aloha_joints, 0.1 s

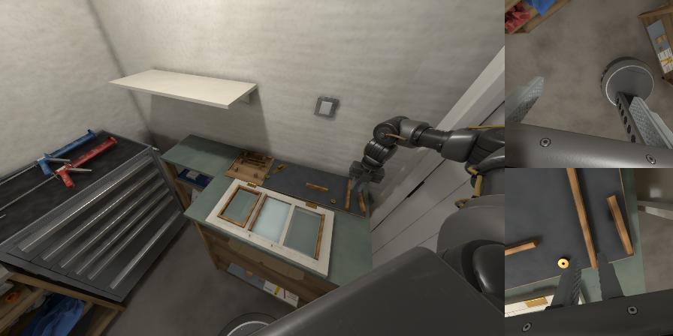R joints 95 76 -112 83 -73 3 145, 416 -628 113, 0 0 -100, -74 -68 0, 22. L joints -10 125 11 117 -72 30 128, 373 510 358, 0 0 -100, 0 -100 0, 110. Torso joints 859. Base. Head -21 43. Camera 127 -29 680, 68 -26 -68, -36 -93 0
[-0.166, 2.183, 0.193, 2.037, -1.263, 0.528, 2.234, 1.00, 1.658, 1.326, -1.950, 1.457, -1.281, 0.055, 2.532, 0.20, 0.859, 0.000, 0.000, 0.000, -0.365, 0.750]

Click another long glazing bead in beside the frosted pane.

[-0.170, 2.185, 0.196, 2.035, -1.261, 0.529, 2.235, 1.00, 1.550, 1.243, -1.972, 1.275, -1.164, 0.114, 2.453, 0.20, 0.858, 0.000, 0.000, 0.000, -0.364, 0.750]
